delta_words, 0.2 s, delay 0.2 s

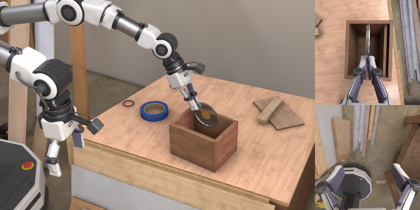R -245 671 817, 0 100 0, -35 0 -94, 96. L 79 802 1230, 41 89 -21, -61 10 -78, 3. Camera 986, -3 54 84, 100 5 0

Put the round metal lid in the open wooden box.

R right 0 tipaway 0 L down 76 away 1 tipaway 0 close 2
